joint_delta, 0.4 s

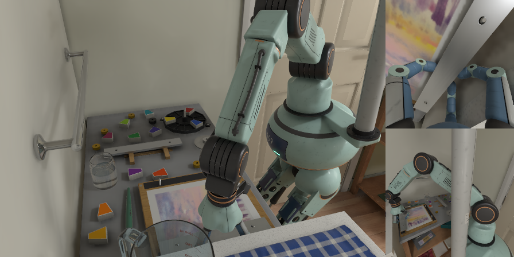R joints -41 48 81 -9 47 -43, 423 385 843, 0 -4 -100, -1 100 -4, 36, tips 0 -35 136, 16 14 129, -16 14 129. Torso joints 275. Base. Camera 598 806 1425, -23 -83 -51, -96 26 0

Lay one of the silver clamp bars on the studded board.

R500497500500503499512t500494506i507504504m493505504 B500500500
